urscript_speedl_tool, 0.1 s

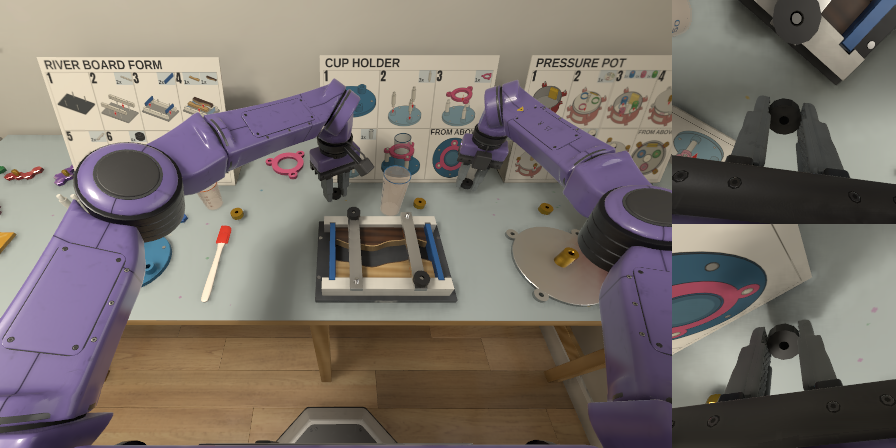R 337 511 543, 1 100 -1, 95 -1 -32, 28. L -2 479 476, 0 100 -1, -88 0 -47, 28. Base. Head 0 52. Camera 545, 0 78 62, 100 0 0

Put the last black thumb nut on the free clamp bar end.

speedl(in_tool([-0.003, 0.002, -0.074, 0.00, 0.00, 0.00]), a=5) # right
rq_move(206) # right
speedl(in_tool([0.000, 0.000, 0.000, 0.00, 0.00, 0.00]), a=5) # left
rq_move(255) # left
set_base([0.000, 0.000, 0.00])
set_head([0.00, 0.00])
